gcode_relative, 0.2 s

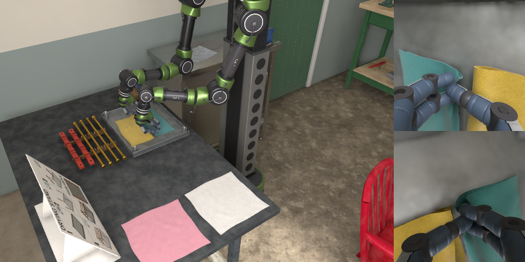R 481 -198 826, -38 0 -93, -91 21 37, 0, tips 0 6 140, 12 9 145, -12 15 145. L 482 -1 826, -37 0 -93, 93 -2 -37, 0, tips 0 -7 139, 12 -15 146, -12 -10 144. Base. Camera 1121 1298 1918, -46 -65 -61, -82 58 0

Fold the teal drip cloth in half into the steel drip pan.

T1 G91 G1 X1.0 Y0.5 Z1.9 A-0.1 B-0.6 C0.0 S0.0
T1 M100 (thumb) 0.0 -26.4 10.2
T1 M100 (index) 0.0 17.0 6.5
T1 M100 (middle) 0.0 11.4 5.1
T2 G91 G1 X0.8 Y0.1 Z1.2 A0.1 B-0.4 C0.0 S0.0
T2 M100 (thumb) 0.0 23.0 9.4
T2 M100 (index) 0.0 -15.2 5.5
T2 M100 (middle) 0.0 -13.9 5.1
